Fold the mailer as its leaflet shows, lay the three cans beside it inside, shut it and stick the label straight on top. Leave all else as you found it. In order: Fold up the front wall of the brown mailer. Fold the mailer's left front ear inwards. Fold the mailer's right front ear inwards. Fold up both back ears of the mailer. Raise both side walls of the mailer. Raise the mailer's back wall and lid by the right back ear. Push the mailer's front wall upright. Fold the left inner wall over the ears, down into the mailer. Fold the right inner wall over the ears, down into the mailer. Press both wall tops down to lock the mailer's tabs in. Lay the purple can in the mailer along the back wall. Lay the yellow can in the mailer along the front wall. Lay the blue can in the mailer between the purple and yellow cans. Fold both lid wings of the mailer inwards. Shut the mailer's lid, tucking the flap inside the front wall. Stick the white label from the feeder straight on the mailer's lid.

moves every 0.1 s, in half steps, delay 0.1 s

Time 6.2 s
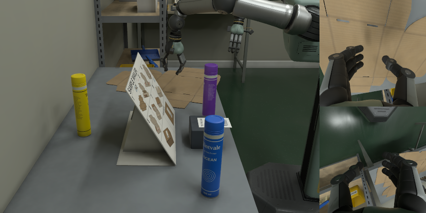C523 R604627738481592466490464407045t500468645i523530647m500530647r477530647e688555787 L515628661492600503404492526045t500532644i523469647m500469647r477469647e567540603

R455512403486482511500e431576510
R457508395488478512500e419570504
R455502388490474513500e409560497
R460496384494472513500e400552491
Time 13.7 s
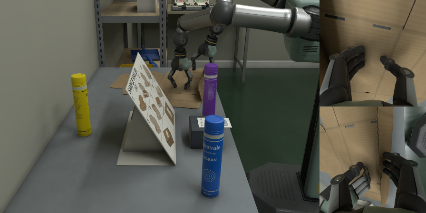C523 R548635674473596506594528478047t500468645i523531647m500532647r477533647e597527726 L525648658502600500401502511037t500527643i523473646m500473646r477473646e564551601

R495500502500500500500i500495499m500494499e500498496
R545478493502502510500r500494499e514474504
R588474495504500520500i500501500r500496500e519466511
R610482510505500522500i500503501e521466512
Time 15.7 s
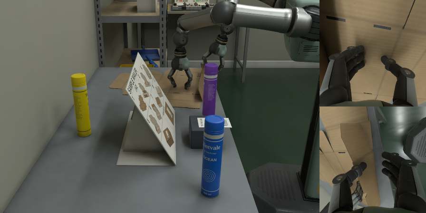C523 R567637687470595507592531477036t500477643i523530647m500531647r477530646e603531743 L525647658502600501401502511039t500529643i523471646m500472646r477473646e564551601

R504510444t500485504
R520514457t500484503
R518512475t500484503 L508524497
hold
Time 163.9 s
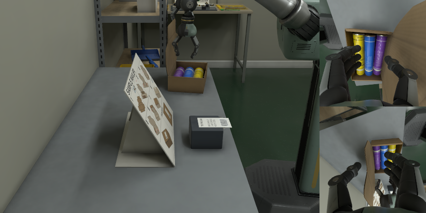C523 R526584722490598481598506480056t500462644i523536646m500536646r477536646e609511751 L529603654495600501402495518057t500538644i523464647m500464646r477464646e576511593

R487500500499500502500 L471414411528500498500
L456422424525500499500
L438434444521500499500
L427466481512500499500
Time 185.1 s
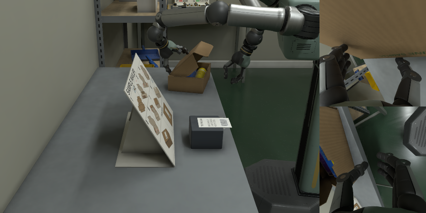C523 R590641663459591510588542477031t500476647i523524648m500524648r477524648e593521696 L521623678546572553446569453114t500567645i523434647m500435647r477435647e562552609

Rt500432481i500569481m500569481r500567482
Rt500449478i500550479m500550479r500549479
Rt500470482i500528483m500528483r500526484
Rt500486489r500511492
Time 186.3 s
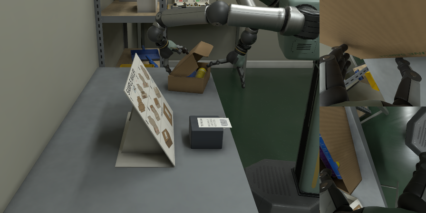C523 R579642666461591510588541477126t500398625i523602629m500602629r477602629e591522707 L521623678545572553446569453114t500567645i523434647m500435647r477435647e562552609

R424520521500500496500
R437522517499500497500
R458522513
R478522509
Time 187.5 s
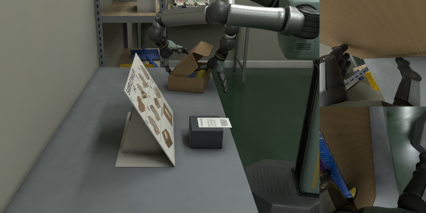C523 R562651671463592510589539476126t500397624i523602629m500602629r477602629e587530714 L521623678545572553446569453114t500567645i523434647m500435647r477435647e562552609

R501508494
R501506494
R502504492
R502504492
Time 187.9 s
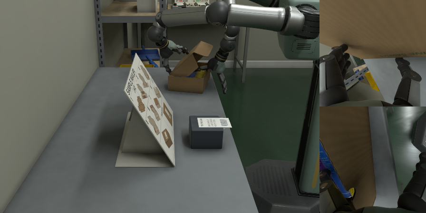C523 R561651670462592510589540476126t500396624i523602629m500602629r477602629e587530712 L521623678546572553446569453114t500567645i523434647m500435647r477435647e562552609

Rt500502502
hold
hold
R504510497t500503502
R504516497
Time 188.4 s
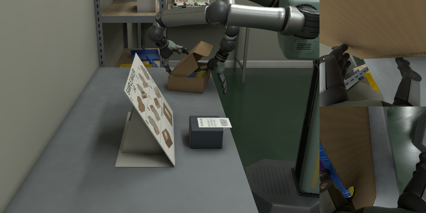C523 R561652670462592510588540476126t500396624i523602629m500602629r477602629e587531712 L521623678545572553446569453114t500567645i523434647m500435647r477435647e562552609

R504516497
R504514495t500504503
R503514493
R502512490
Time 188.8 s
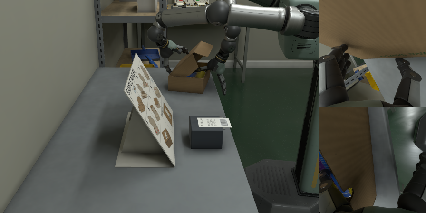C523 R561652670460591511587542476126t500396624i523602629m500602629r477602629e587531711 L521623678545572553446569453114t500567645i523434647m500435647r477435647e562552609

R503512488t500505503
hold
R505512494
Rt500505503
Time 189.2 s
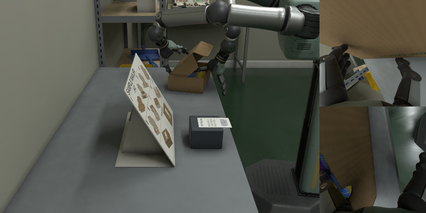C523 R560652668459591511587542476126t500397624i523602629m500602629r477602629e587532710 L521623678545572553446569453114t500567645i523434647m500435647r477435647e562552609

hold
hold
R508492497t500505505i500496503m500496503r500496503
R513474495t500507507i500492505m500492505r500492505e509476518
R528460491t500510509i500489507m500489507r500489506e514464513
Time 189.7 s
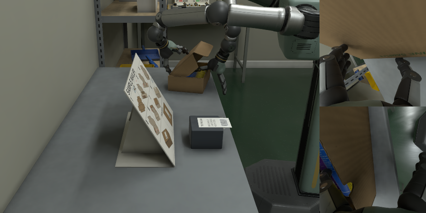C523 R561650668462592510589540476126t500400627i523598631m500599631r477599631e588529711 L521623678546572553446569452114t500567645i523434647m500435647r477435647e562552609

R550452488t500511510i500488508m500488508r500489507e515464501
R568448483t500512510i500489508m500489508r500489507e518460491
R576448479499500497500t500512509i500490507m500490507r500489508
R577448477498500495500t500513508i500490506m500490506r500489507
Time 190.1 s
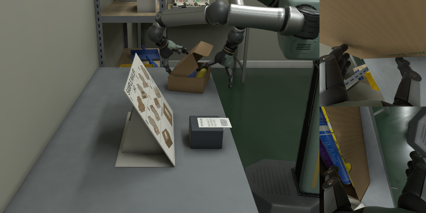C523 R574639664464593509590537476126t500412638i523585640m500586640r477586640e592520709 L521622678545572553446569453114t500567645i523434647m500435647r477435647e562552609

R577450477498500490500t500513507i500489506m500489506r500488507
R576450479496500485500t500513505i500489505m500489505r500488505
R568450481496500480500t500511503i500488503m500488503r500488503
R545446488495500478500i500489501m500489501r500489501e519472544
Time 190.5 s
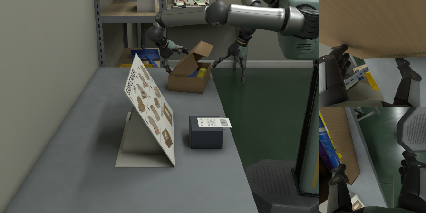C523 R589630660471596507592530476126t500425644i523575646m500575646r477573646e595515709 L521623678546572553446569453114t500567645i523434647m500435647r477435647e562552609

R519444493493500477500t500502500i500490500m500490500r500490500e518478560
R498444499493502477500t500501500i500491500m500491500r500490500e516486565
R488446503493502477500t500503500i500490500m500490500r500490500e514492560
R485446504493500477500t500507500i500489500m500489500r500489500
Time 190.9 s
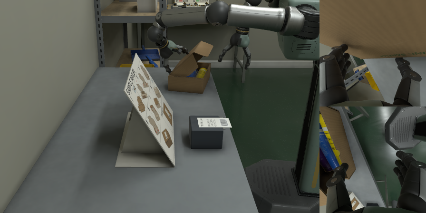C523 R592616659490599502596511474113t500430645i523560647m500560646r477559647e600509723 L521623678546572553446569453114t500567645i523434647m500435647r477435647e562552609

R488448503495500478500t500510500i500488500m500489500r500489500
R493468501498500486500t500511500i500488500m500489500r500489500
R498488499t500511500i500489500m500489500r500489500
Rt500510500i500489500m500488500r500489500
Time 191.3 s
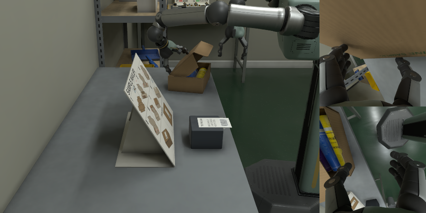C523 R590609660500600500597500475088t500441645i523546647m500547646r477546647e602508728 L521623678546572553446569452114t500567645i523434647m500435647r477435647e562552609

Rt500510500i500488500m500488500r500488500
Rt500511500i500488500m500488500r500488500
Rt500511500i500488500m500488500r500488500
Rt500512500i500488500m500488500r500488500
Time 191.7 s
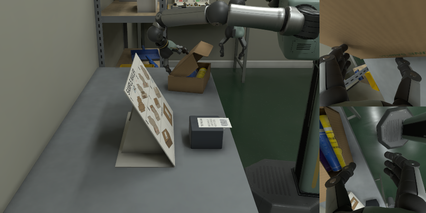C523 R590609659500600500597500474064t500452645i523532647m500533646r477532647e602508728 L521623678546572553446569453114t500567645i523434647m500435647r477435647e562552609

Rt500511500i500488500m500488500r500488500
Rt500510500i500489500m500488500r500493500
Rt500511500i500495500m500495500r500494500
Rt500511500i500496500m500495500r500496500
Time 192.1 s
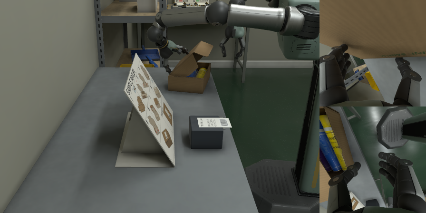C523 R590609659500600500597500474039t500463645i523520647m500520647r477521647e602508728 L521623678546572553446569453114t500567645i523434647m500435647r477435647e562552609

Rt500512500m500498500
Rt500513500
Rt500504499i500498500m500498500r500497500
Rt500512496i500493498m500493498r500493498
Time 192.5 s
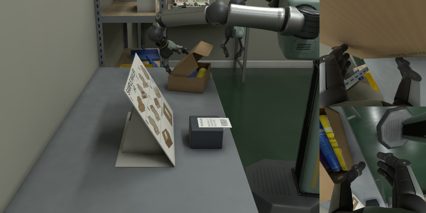C523 R590609659500600500597500474025t500475645i523518647m500518646r477518647e602508728 L521623678546572553446569453114t500567645i523434647m500435647r477435647e562552609

R501498503t500503500i500499500m500499500r500500499
R484500506t500503500i500499500m500499500r500500499 L504498502
R464500510t500508498i500498499m500498499r500498499 L505500503499500502500
R455502512t500501501i500502501m500502501r500502501 L506500505498500504500
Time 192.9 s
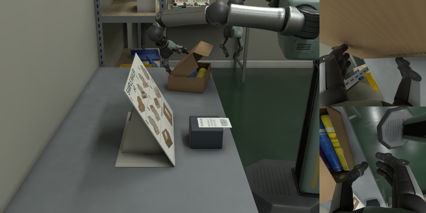C523 R586609661500600500597500474017t500480644i523515646m500515646r477516646e601509729 L521623678545572552445569452114t500567645i523434647m500435647r477435647e562552609

R453502511 L505500503498500504500
R453502511i500503501 L505498503
R455500510m500502500 Li500501500
R464506510e495504496
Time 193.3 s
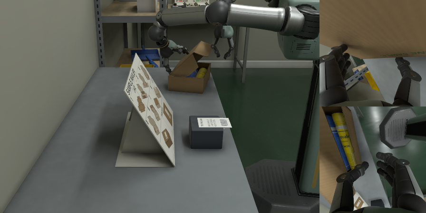C523 R575610663501600500597500475019t500481645i523517647m500517647r477518647e600510729 L521623679544573552444568452114t500567645i523434646m500435647r477435647e562552609

R472514507
R482522505 Li500502501
R487530505t500499500
R484538506
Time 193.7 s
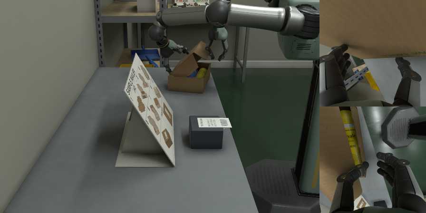C523 R570615664500600500597500474019t500481645i523518647m500518646r477518647e598513728 L521623679544573552444568452114t500567645i523434647m500435647r477435647e562552609

R480542506 L503500499
R480546506 Li500501500
R485544504t500498500
R492530503 Li500499500
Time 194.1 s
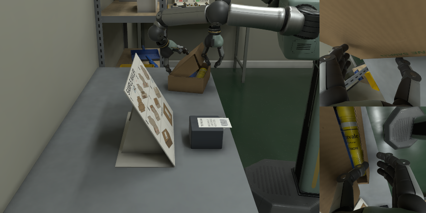C523 R566624665500600500597500474019t500481645i523518647m500518646r477518647e594519726 L521623679544573552444568452114t500567645i523436647m500435647r477435647e562552609

hold
L504498500
R502500501
R502502501 L505500498499500502500
